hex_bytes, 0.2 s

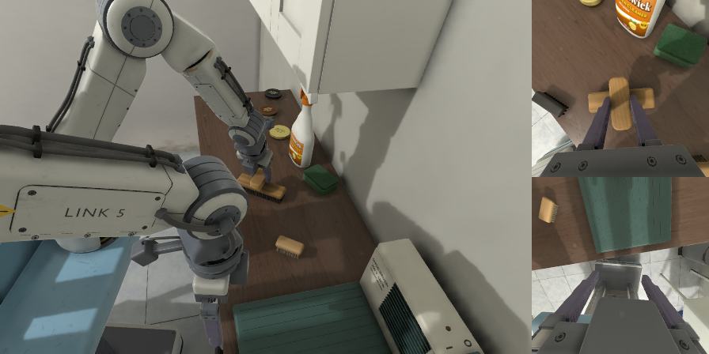R -47 480 219, 0 100 0, -4 0 -100, 80. L 15 616 656, 15 92 36, 92 0 -40, 33. Camera 683, 3 69 73, 100 -5 0

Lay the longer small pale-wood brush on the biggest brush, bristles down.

800800800800800800000800800800800800800B5F
